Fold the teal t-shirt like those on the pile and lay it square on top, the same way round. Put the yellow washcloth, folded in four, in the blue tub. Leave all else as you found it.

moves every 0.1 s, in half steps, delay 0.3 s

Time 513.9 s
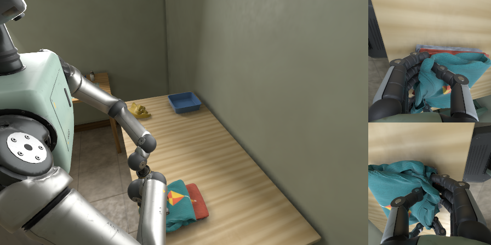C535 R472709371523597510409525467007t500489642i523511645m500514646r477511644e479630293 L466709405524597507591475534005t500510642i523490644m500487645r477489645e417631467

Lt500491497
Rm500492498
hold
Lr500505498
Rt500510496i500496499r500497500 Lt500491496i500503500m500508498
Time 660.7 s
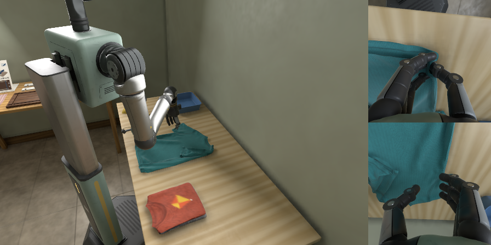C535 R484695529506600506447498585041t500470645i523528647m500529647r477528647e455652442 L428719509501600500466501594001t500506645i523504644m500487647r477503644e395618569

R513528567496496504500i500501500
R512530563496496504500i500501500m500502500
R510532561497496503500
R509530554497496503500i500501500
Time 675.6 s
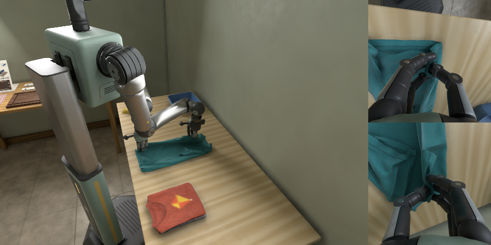C535 R512705511491597525478474594000t500494642i523504644m500512647r477503645e452650454 L435712491494599515466484593000t500504645i523505644m500486648r477504644e425610544

hold
hold
R497498503 B500500498
R494498508500498500500 L496498501500498500500 B500500495
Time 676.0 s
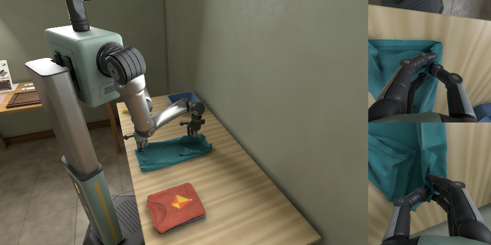C535 R512705511491597525478474594000t500494642i523504644m500512647r477503645e452650454 L435712491494599515466484593000t500504645i523505644m500486648r477504644e425610544

R491498511500496500500 L493498504500496500500 B500500493
R493496510 B500500493
hold
hold
hold
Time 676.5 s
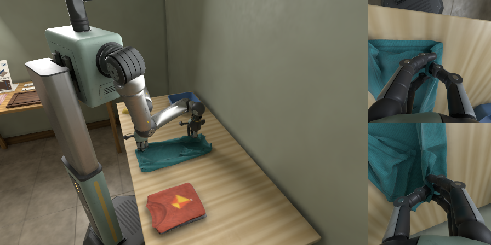C535 R512705511491597524477474594000t500494642i523504644m500512647r477503645e452650454 L435712491494599514466484593000t500504645i523505644m500486648r477504644e426610544

hold
L497502497496500498500
L499504496493500495500
L497506494493500495500
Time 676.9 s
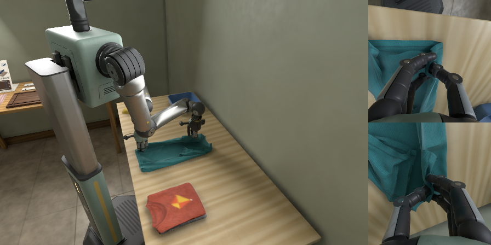C535 R512705511491597525478474594000t500494642i523504644m500512647r477503645e452650453 L435712491494599515466484593000t500504645i523505644m500486648r477504644e426610544

L498508491492500497500
L498508491492500497500
L499508493493500495500
L498510491493500495500
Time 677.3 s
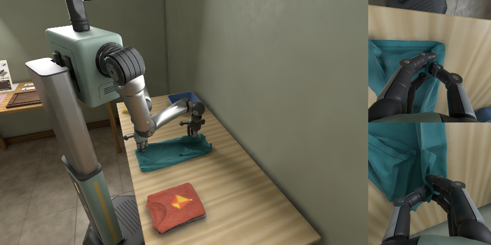C535 R512705511491597525478474594000t500494642i523504644m500512647r477503645e452650453 L435714489496600509466490593000t500504645i523505644m500486648r477504644e424611547

L498510491493500498500
L497506494496500498500
hold
hold
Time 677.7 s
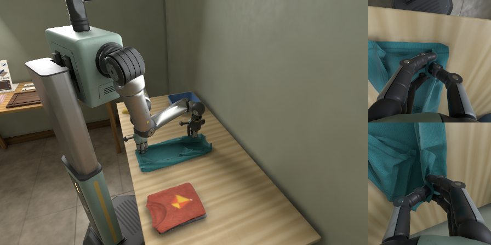C535 R512705511491596525478474594000t500494642i523504644m500512647r477503645e452650453 L435716487498600504466496594000t500504645i523505644m500486648r477504644e422613549

hold
hold
L500500497496500498500t500490494i500499500m500511496r500499500
L502498493490500498500t500494497i500496501m500511497r500496501
L502498490489500497500t500504500i500489503m500506499r500489503
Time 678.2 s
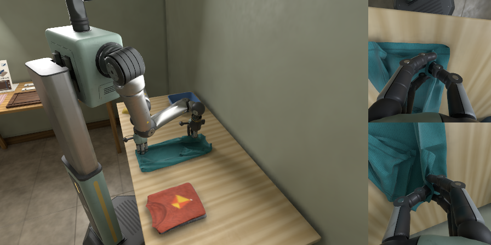C535 R512705511491597525478474594000t500494642i523504644m500512647r477503645e452650453 L435716487499600503466497594000t500504645i523505644m500486648r477504644e421613549

L500498492487500495500t500503500i500491503m500508499r500491502
L502498490487500495500t500506500i500490502m500505498r500491501
L502498493490500495500t500509500i500490501m500500498r500491501
L500498494494500497500t500513499i500489500m500495497r500490500
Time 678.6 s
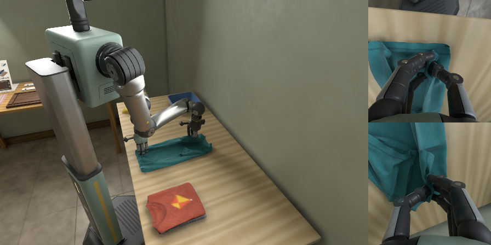C535 R512705511491597525478474594000t500494642i523504644m500512647r477503645e452650453 L436716485501600495466505594001t500507645i523497646m500488648r477496646e419613553

Lt500516499i500488500m500489499r500488500
Lt500511500i500490500r500490500
Lt500505500m500493501
hold
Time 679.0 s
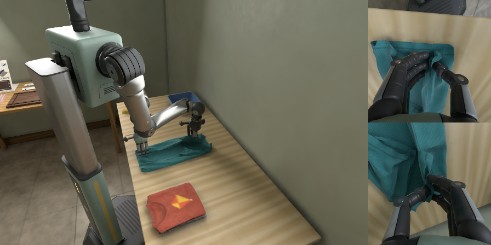C535 R512705511491597525478474594000t500494642i523504644m500512647r477503645e452650453 L437716484503600491466510593015t500519645i523485646m500485645r477485646e417613556

Lt500499500
hold
L499498493497500500500
L502498482494500497500
L504498477492500497500
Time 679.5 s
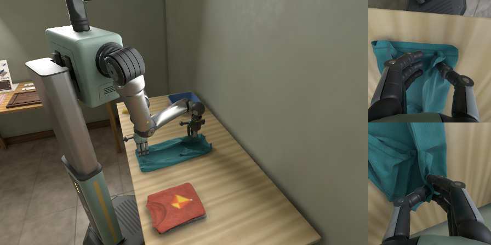C535 R512705511491597525478474594000t500494642i523504644m500512647r477503645e452650453 L437716484503600491466510593026t500523645i523479646m500479646r477479647e417613556

L504496480492500497500
L505494485492500497500
L503494489493500495500t500501500
L503486492
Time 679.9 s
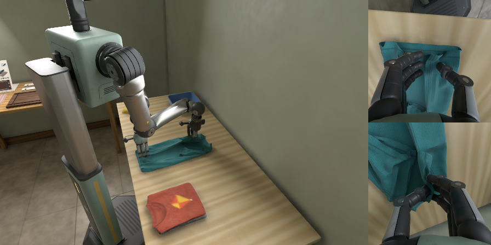C535 R512705511491597525478474594000t500494642i523504644m500512647r477503645e452650453 L438716480505599485466515593026t500523645i523479646m500479646r477479647e416614556

L502474496500498497500i500499500m500499500r500499500
L503460497502498496500
L504450499504500496500e517474506
L502452509504506496500t500502500i500498500m500498500r500498500e520468506
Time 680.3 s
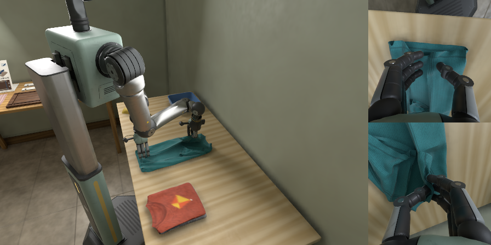C535 R512705511491597525478474594000t500494642i523504644m500512647r477503645e452650453 L439713478507598483466519592027t500524645i523479646m500479646r477479647e415613557

L502458520507514496500t500501500i500499500m500499500r500499500
L500462538509520495500t500502500i500498500m500498500r500498500
L499462558509522495500t500501500i500499500m500499500r500499500
L499466575509522495500t500502500i500498500m500498500r500498500
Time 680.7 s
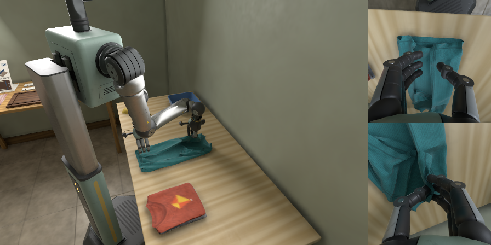C535 R512705511491597525478474594000t500494642i523504644m500512647r477503645e452650453 L440703480510598486471517594030t500525645i523477647m500477646r477477647e419607559

L498470581509522495500t500501500i500499500m500499500r500499500
L500472582510522496500t500503500i500498500m500497500r500498500
L501476581510522496500t500501500i500499500m500499500r500499500
L503480571509524498500t500502500i500498500m500498500r500498500e471454543
